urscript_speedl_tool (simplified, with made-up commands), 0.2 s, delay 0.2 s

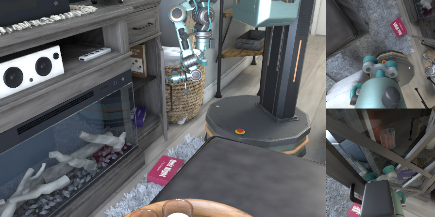R -35 637 1647, -99 16 2, 2 0 100, 40. L 141 409 1233, -1 100 0, -22 0 97, 40. Camera 1095, -2 44 90, 100 4 0

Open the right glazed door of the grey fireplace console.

right: speedl(in_tool([0.005, -0.003, 0.021, 0.00, 0.00, 0.00]), a=5)
right: rq_move(0)
left: speedl(in_tool([0.000, 0.000, 0.000, 0.00, 0.00, 0.00]), a=5)
left: rq_move(0)
